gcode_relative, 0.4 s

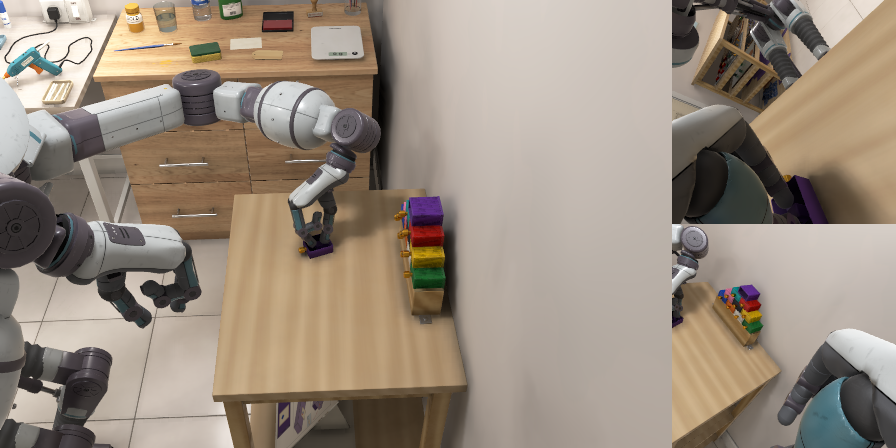R 544 -314 1209, 0 0 -100, 91 42 0, 11, tips 22 36 153, 23 80 155, 8 54 93. L 742 177 833, 12 -36 -93, 94 33 0, 0, tips 21 -43 153, 24 -72 155, 9 -54 89. Base. Camera 744 -831 1834, 3 72 -69, 100 -5 -1

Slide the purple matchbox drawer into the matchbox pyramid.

T2 G91 G1 X-3.3 Y-0.8 Z27.1 A-0.5 B0.6 C5.8 S6.0
T2 M100 (thumb) -0.1 5.5 0.1
T2 M100 (index) -0.9 -6.2 0.4
T2 M100 (middle) -0.2 -0.2 2.1
